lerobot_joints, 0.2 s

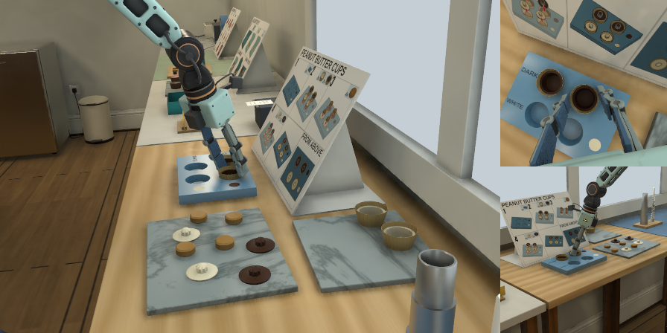R joints -19 33 -13 106 25 24 -31, 598 100 51, 33 10 -94, 31 -95 1, 55. Torso joints 320. Camera 149 -833 436, 44 82 -36, 87 -49 -5
{"j1.pos": -19.1, "j2.pos": 33.0, "j3.pos": -13.4, "j4.pos": 105.7, "j5.pos": 25.4, "j6.pos": 23.8, "j7.pos": -30.7, "grip.pos": 40, "t1.pos": 320.3}

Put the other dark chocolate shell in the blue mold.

{"j1.pos": -19.1, "j2.pos": 33.0, "j3.pos": -13.4, "j4.pos": 105.7, "j5.pos": 25.4, "j6.pos": 23.8, "j7.pos": -30.7, "grip.pos": 50, "t1.pos": 320.3}
